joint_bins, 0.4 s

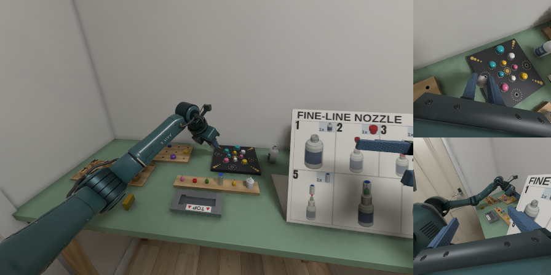R joints 31 37 17 111 -57 90 -25, 388 -229 1062, 12 99 -7, 99 -12 -12, 110. L joints 69 18 -43 68 -127 78 0, 680 104 888, 51 -33 -80, -55 -84 0, 23. Torso joints 255. Base. Camera 119 18 1212, 87 18 -46, 20 -98 0

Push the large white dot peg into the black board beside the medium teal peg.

128 128 128 128 128 128 128 255 128 119 124 116 125 119 126 0 128 128 128 128
